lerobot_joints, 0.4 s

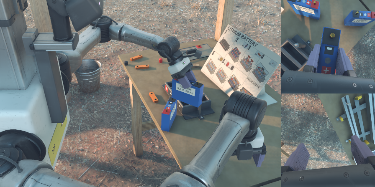R joints 100 31 -85 82 -83 97 -41, 596 -155 1218, 5 6 -100, 100 6 5, 94. L joints 89 77 -92 108 -90 49 -3, 537 390 1094, 50 -33 -80, -55 -83 0, 36. Torso joints 399. Base. Camera 380 -727 1843, -4 81 -58, 100 2 -3
{"right_j1.pos": 100.5, "right_j2.pos": 30.8, "right_j3.pos": -84.8, "right_j4.pos": 82.4, "right_j5.pos": -82.6, "right_j6.pos": 97.2, "right_j7.pos": -40.7, "right_grip.pos": 100, "left_j1.pos": 88.5, "left_j2.pos": 76.6, "left_j3.pos": -92.2, "left_j4.pos": 108.1, "left_j5.pos": -89.8, "left_j6.pos": 49.4, "left_j7.pos": -2.6, "left_grip.pos": 38, "t1.pos": 399.2, "forward.pos": 0.0, "left.pos": 0.0, "turn_left.pos": 0.0}

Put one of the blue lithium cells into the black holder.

{"right_j1.pos": 100.5, "right_j2.pos": 30.7, "right_j3.pos": -84.8, "right_j4.pos": 82.2, "right_j5.pos": -82.6, "right_j6.pos": 97.2, "right_j7.pos": -40.8, "right_grip.pos": 100, "left_j1.pos": 88.5, "left_j2.pos": 83.1, "left_j3.pos": -89.2, "left_j4.pos": 101.8, "left_j5.pos": -95.4, "left_j6.pos": 52.3, "left_j7.pos": 7.8, "left_grip.pos": 0, "t1.pos": 399.5, "forward.pos": 0.0, "left.pos": 0.0, "turn_left.pos": 0.0}
